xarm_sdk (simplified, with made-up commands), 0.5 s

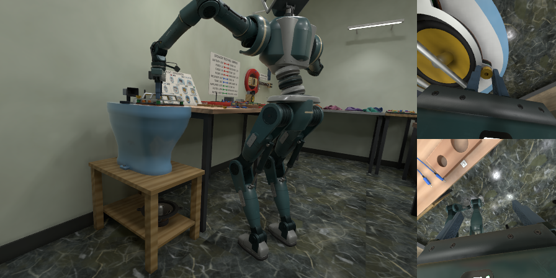R 347 -298 1023, -1 0 -100, 0 -100 0, 110. L 202 627 853, 0 0 -100, -88 48 0, 25. Base. Camera -795 940 846, 84 -51 -18, -51 -86 5
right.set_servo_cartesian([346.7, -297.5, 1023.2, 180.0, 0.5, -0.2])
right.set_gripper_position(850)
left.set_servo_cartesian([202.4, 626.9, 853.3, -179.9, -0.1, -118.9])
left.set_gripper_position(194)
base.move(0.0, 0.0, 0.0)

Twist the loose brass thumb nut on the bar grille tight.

right.set_servo_cartesian([346.6, -297.5, 1023.4, 180.0, 0.4, -0.1])
left.set_servo_cartesian([202.4, 626.9, 853.3, -179.9, -0.1, -135.7])
left.set_gripper_position(3)
base.move(0.1, -0.1, 0.0)
